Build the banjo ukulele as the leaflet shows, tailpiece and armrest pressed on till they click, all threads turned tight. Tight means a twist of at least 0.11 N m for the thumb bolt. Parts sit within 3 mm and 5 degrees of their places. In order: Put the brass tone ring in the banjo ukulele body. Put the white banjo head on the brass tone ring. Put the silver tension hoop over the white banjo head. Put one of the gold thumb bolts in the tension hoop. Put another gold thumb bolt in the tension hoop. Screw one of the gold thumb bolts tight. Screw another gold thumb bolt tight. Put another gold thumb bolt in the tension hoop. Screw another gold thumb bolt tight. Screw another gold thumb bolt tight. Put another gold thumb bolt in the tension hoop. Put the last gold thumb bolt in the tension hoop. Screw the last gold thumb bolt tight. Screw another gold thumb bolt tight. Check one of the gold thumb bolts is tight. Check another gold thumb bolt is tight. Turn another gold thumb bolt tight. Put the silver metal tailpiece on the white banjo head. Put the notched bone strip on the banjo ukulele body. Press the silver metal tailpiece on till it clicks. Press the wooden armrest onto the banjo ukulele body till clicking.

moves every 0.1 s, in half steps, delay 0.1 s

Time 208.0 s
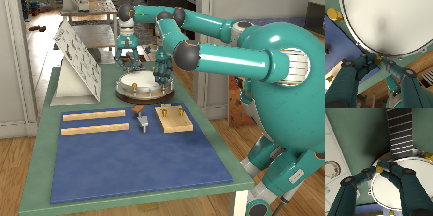C523 R463614630498600497599501489007t500486645i512512646m488510645e520568679 L502616587500600499561501579007t500513645i512487646m488490646e520570516

R502500502500610500500 L498500496500610500500
R502500502500610498500 L496500496500610500500
R502500502500610498500 L496500496500610500500
R502500502500612500500t500506498i500496499m500497499e502488500 L496500498500610500500t500494497i500505498m500502499e502486496
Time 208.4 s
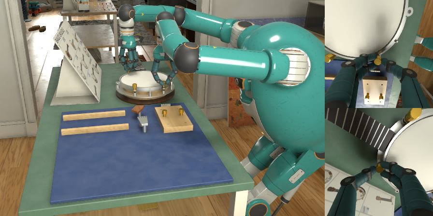C523 R463614630498600498559500419007t500487645i512512646m488510645e520567679 L503616586500600500600500508007t500513645i512487646m488490646e520571515

R502500502500612500500t500499500i500499500m500499500 L496500498500612500500t500499500i500500501m500499500e504476492
R502500502500588500500t500498500i500501500m500501500 L496500498500588500500t500501500i500498500m500498500
R502500500500546500500t500497500i500503500m500502500 L498500500500546500500t500502500i500497500m500497500
R500500500498490500500t500497500m500502500 L498500500500490500500t500503500i500497499m500497500
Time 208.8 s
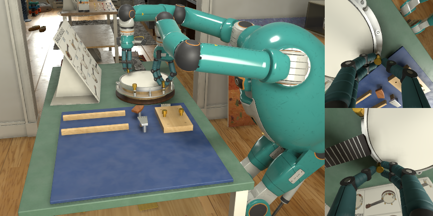C523 R464614631498600499483499402010t500485645i512513646m488512646e521566679 L502616586500600501575501434010t500514645i512485647m488488646e521569514

R498500500498434498500t500498500 L500500502500434498500
R498500500498400498500 L500498502500400498500i500499500
R498500498500390500500m500501499 L500498502500390500500m500497500
R500500498500390500500 L500500502500390500500t500501500
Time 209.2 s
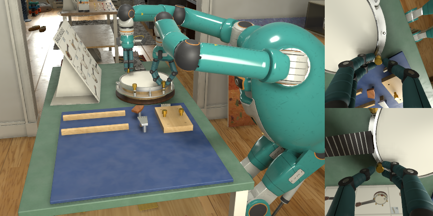C523 R464614631499600498524498403015t500483645i512515646m488514646e520567679 L502616586501600500595500469015t500517645i512483646m488486646e521569515

R500500498500390500500 L500500502500390500500
R498500498500390502500i500501500m500501501 L500500502500390500500
R498500498500388502500t500499500i500502500m500502501e500500502 L500500502500390500500
R500500498500388500500m500502501 L500500502500388500500
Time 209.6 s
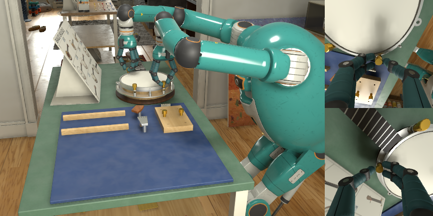C523 R463614630499600498588500452015t500483645i512515646m488515645e520568678 L502616587500600500587499549017t500518645i512483646m488484646e521567515

R500500498500390500500m500502501 L500500502500388500500
R500502500500390502500 L500500502500390500500t500501500m500499500e502484502
R500500500500390502500 L500500502500390500500
R502500498500390500500 L500500502500390500500
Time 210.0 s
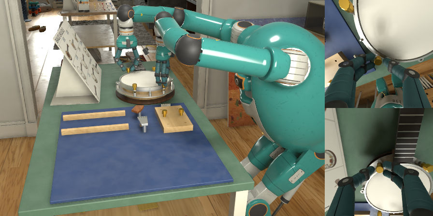C523 R463614630499600498590502543018t500482645i512517646m488517647e520569678 L502616587501600500511500599018t500518645i512483646m488483646e522563515

R502502498500388500500 L498500500500390500500
R500500498500388502500 L498500498498388500500
R502498500500390502500 L500500498500388500500e504482500
R502500500500390500500 L500500500500390500500
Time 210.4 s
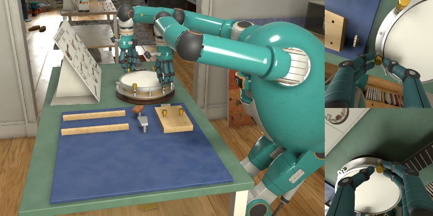C523 R463614630499600498539502592018t500482645i512517646m488517647e519570678 L502616587501600500442500581018t500519645i512483646m488483646e522561515

R502500500500390500500 L500500498500390500500
R502502500500390500500 L500502500500390500500
R502500500500388502500 L500498500500390500500
R502500502500388502500t500505500i500495500m500495500 L500498498500390500500t500496500i500504500m500504500e506478504
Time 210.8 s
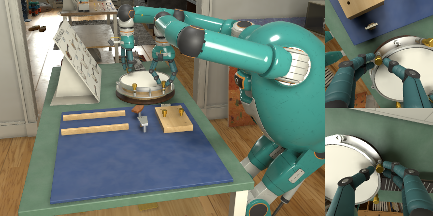C523 R464614630500600498449501586018t500482645i512517646m488517647e519571678 L502616587500600500400500502018t500519645i512483646m488483646e523557515

R500500502500390500500e502496502 L500500498500390500500
R500500502500390500500m500495500 L500500498500388500500t500496500i500504500
R500496502500390502500t500503499i500498499m500497499 L502500498500388500500t500499500i500499500m500499500
R500500502500414500500t500507497i500495498m500495498 L502502498500414500500t500496498i500501499m500501499
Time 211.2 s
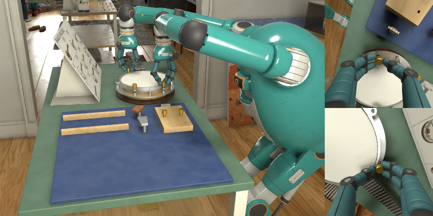C523 R464614630499600498402500520011t500485646i512513647m488513647e520571679 L501616586500600500432501427012t500516646i512487646m488486646e525553515

R500500500500458500500t500512494i500492496m500492496 L502500500500460500500t500492496i500505498m500505498
Rt500510495i500493497m500494497 Lt500488495i500509497m500508497
Rt500508497i500494498m500495498
Rt500508497m500495498 L500498502500500500500t500489496m500507498
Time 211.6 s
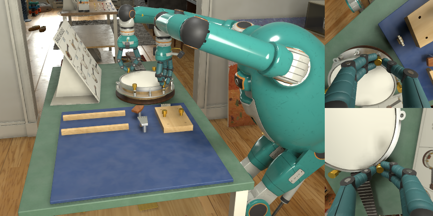C523 R464614630499600498400499491008t500487645i512512645m488511646e519571679 L502616586500600500455500410009t500514644i512489645m488487645e525552515

Ri500495499
Lt500489495
R500500500500524500500 L500498502500526500500
R500500500500568500500 L500498502500570500500
R500500498500600500500 L498498502500600500500
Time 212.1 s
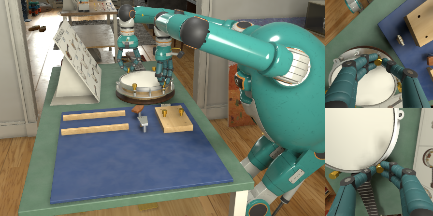C523 R464614630499600498400499498008t500486645i512512646m488512646e519571679 L502616586500600500449500414008t500514645i512489645m488488645e525552515

R500498498500610498500t500509497i500495498 L498498502500610500500
R500498498500612498500t500510496i500494498m500493498 L500498502500614500500
R500500500500610500500t500511495i500493497m500492497 L500498502500612500500e496512502
R500500500500610500500t500512495i500492497e502492502 L500498502500610500500
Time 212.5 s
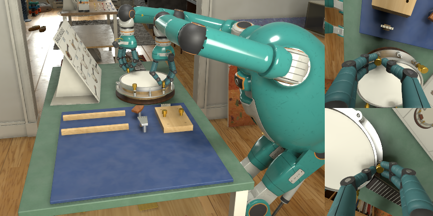C523 R464614630500600498428501570008t500487645i512512646m488512646e519571678 L501616586500600500403500476008t500514645i512489645m488488646e523557515

R500498500500612500500 L502498502500610500500
R498498500500612498500m500492497 L502498502500612500500
R498500502500610498500 L502498502500612500500
R500498502500610500500 L504498502500610500500e498508498
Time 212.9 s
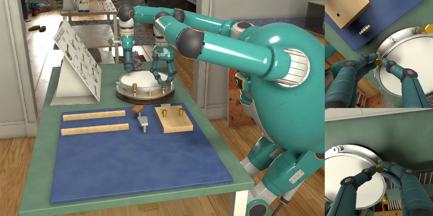C523 R464614630499600498503502600007t500487645i512512646m488512646e519570678 L501616587500600500417500555008t500513644i512489645m488488646e522560515

R500498502500610500500 L504498502500610500500
R500500502500612500500 L504498500500612500500
R500500502500612500500 L504498500500612498500m500508497
R500498502500610500500 L502498498500610498500
